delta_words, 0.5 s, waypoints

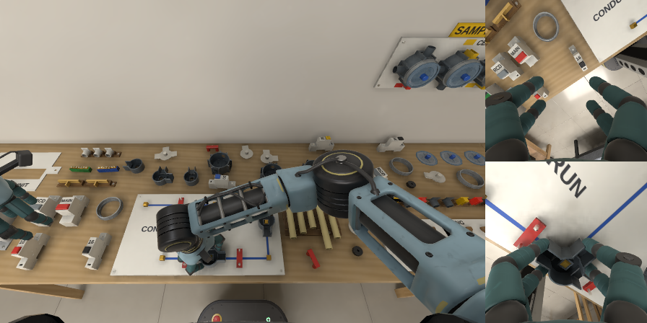R -100 592 152, 9 99 7, 70 -11 71, 40, tips 19 -28 130, 19 28 131, -19 30 131, -19 -30 131. L -438 404 171, 1 100 0, 79 0 -61, 58, tips 19 37 131, 19 -37 131, -19 -37 131, -19 37 131. Base. Head 0 52. Camera 1476, 0 79 61, 100 0 0

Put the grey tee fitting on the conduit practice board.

R down 2 tipaway 0 close 15t500507498i500489498m500488497r500513497 L right 14 down 8 away 20 cw 1 open 1m500500500r500500500 B500500500
